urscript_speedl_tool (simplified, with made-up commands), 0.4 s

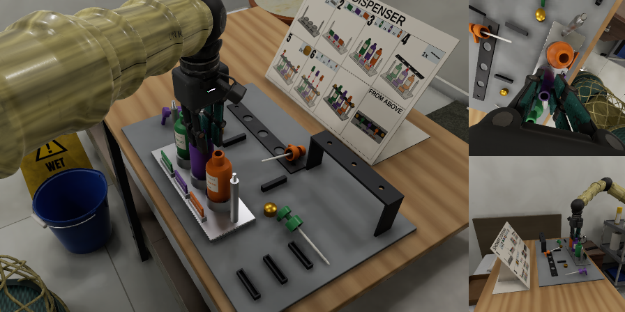R -56 503 583, 0 100 0, -78 0 -62, 21. Camera 653, 0 69 73, 100 0 0

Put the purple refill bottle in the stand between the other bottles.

speedl(in_tool([-0.001, -0.011, -0.001, 0.00, -0.01, -0.72]), a=5)
rq_move(255)
